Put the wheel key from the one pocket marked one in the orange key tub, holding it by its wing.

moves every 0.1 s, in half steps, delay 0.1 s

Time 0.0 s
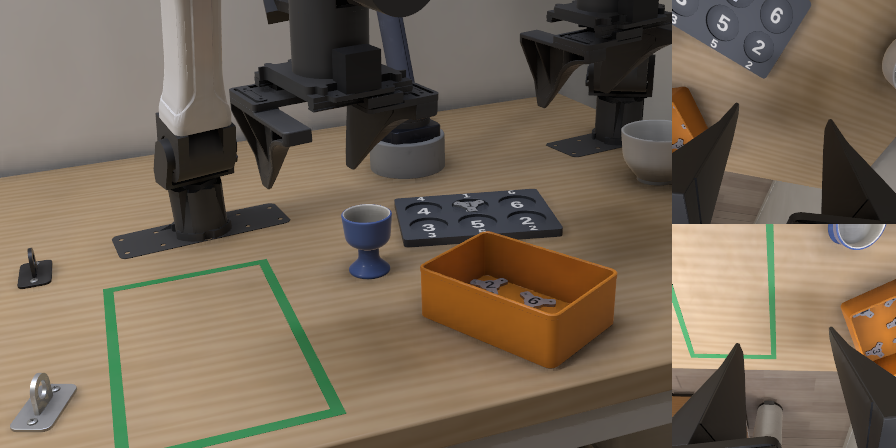C523 R493560413502600501593498536075 L557559458498600500593502536075

hold
R510502503494502499500 L512500505
R523504509486504498494 L529500511
R543506529478510496500 L556500522
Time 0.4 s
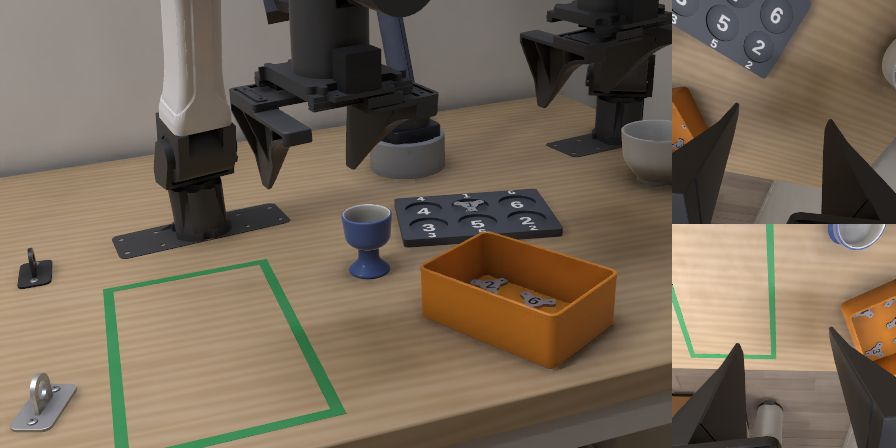C523 R493560413502600501593498537075 L557559458498600500593502537075

R564506559475514493487 L589498534
R580502583469518491500 L611488538
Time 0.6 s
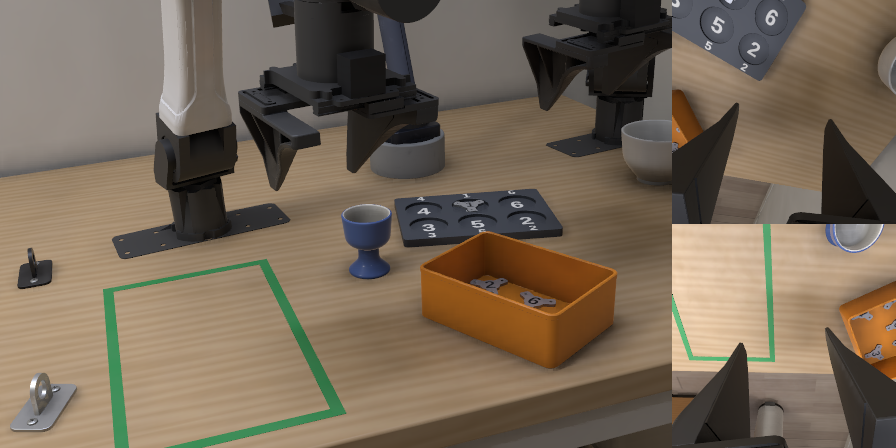C523 R495561414502600500593498536069 L559561460499600503593500537075

R590500598469524491488 L620484541
R593506607471528491500 L609486538
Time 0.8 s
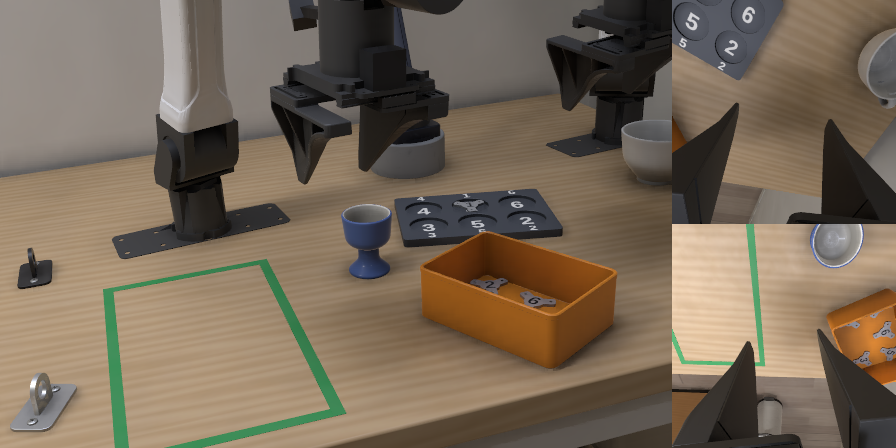C523 R500562421503600496593499536056 L567561463500600505592498539075

R595512609473534491488 L589492532
R597520607475536491500 L560496521
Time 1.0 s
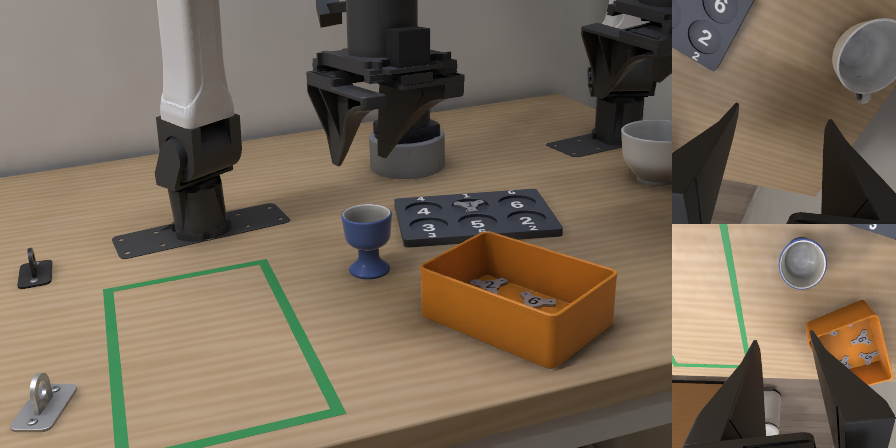C523 R507562431504600491594499535044 L576560466499600503591499541075

R599524603475538493485 L533498510
R602534598473538491500
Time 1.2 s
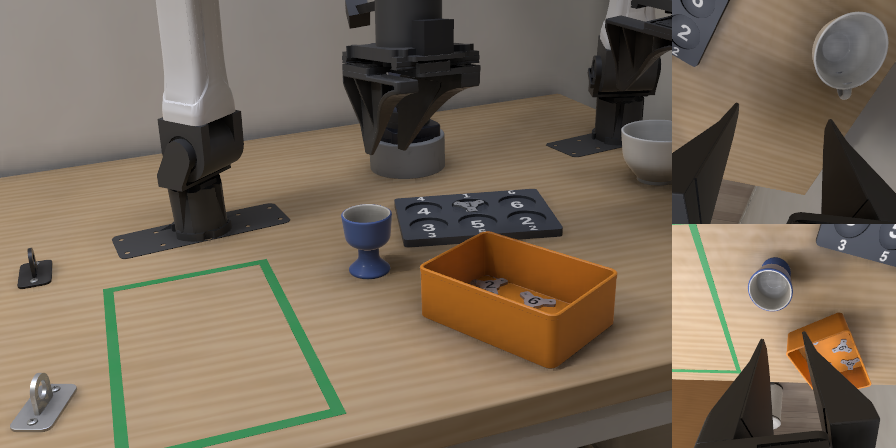C523 R514563441504599487595500532032 L582559469499600503592500540075

R601548593473540489500
R593574585473540491500
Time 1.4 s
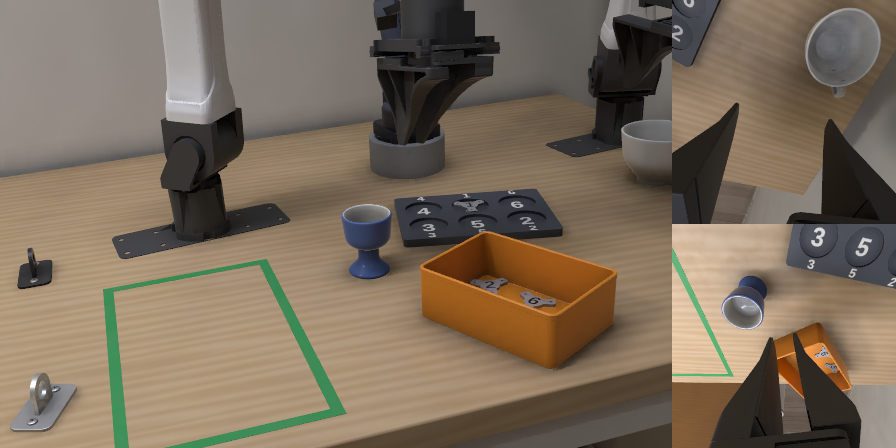C523 R521564450505598482596500528017 L583559469499600503592500538075

R584598577475540491500
R568606560475538493500
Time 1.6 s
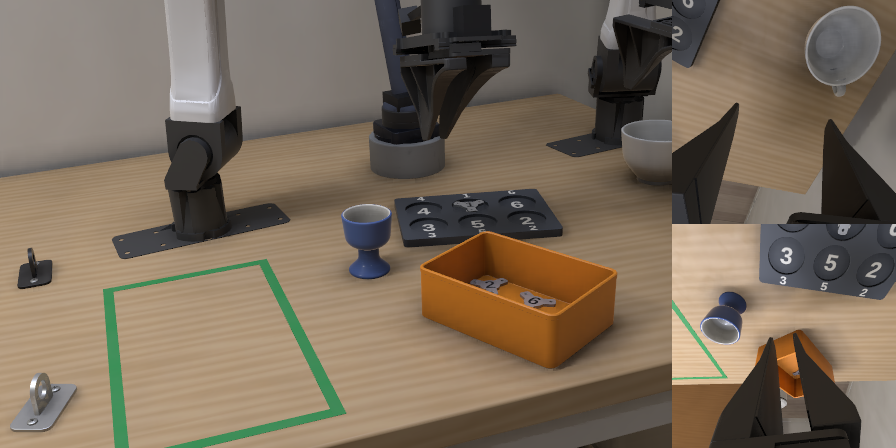C523 R527567459506597477597499522017 L583559469499600503593500537075

R550600538475534491500
R533582516477530491500
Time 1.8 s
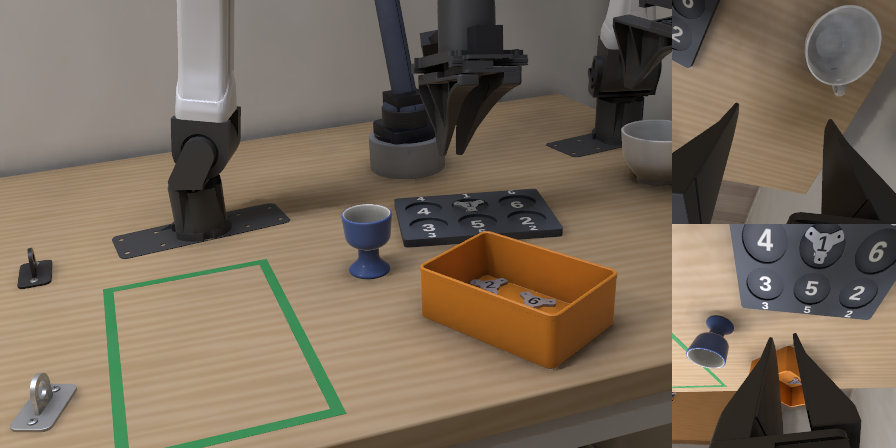C523 R531575465503596473599501517017 L583559469499600503593500537075

R518564502479524494500
R511546495484518496500
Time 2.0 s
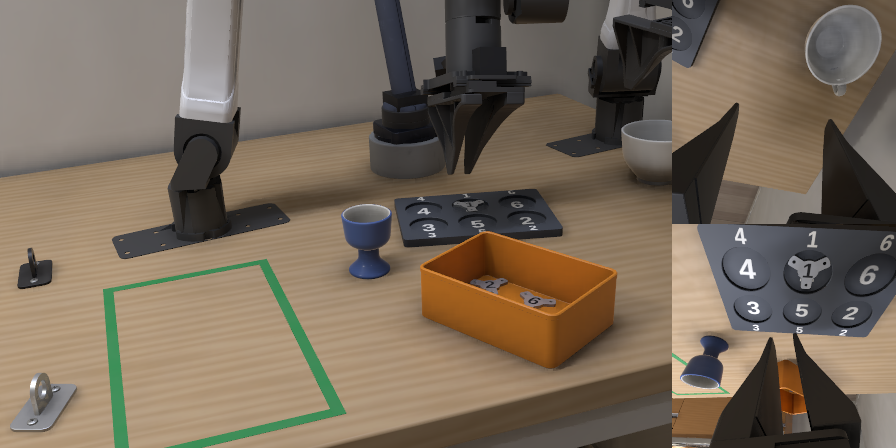C523 R533581469502595469599501511017 L583559469499600503593500537075

hold
hold
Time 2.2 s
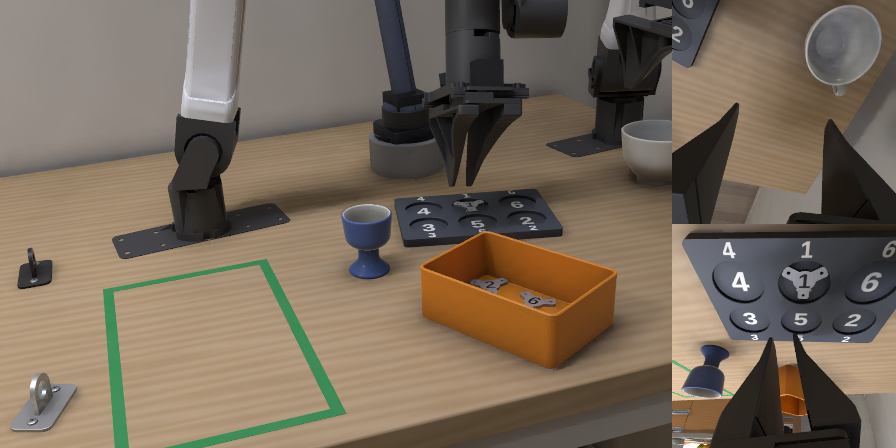C523 R534584469501594465600501506017 L583559469499600503593500537075

hold
R506516499494504497500
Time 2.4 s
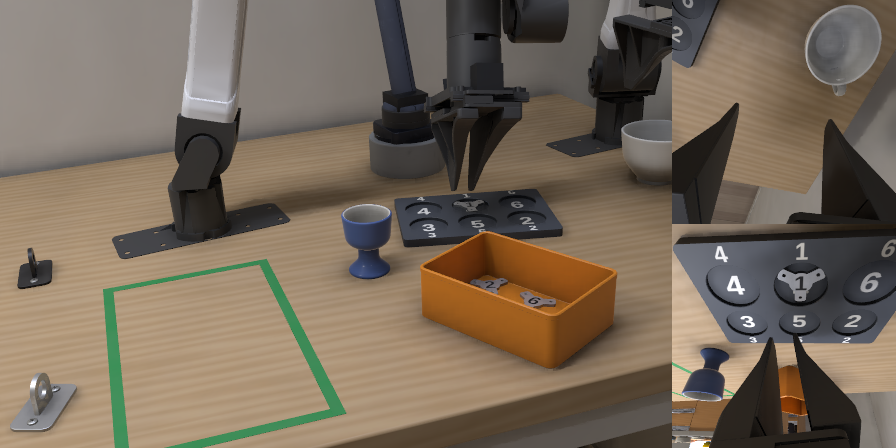C523 R534585468501593464600500504017 L583559469499600503593500537075

R515510512503508488500
R525504527510512479500
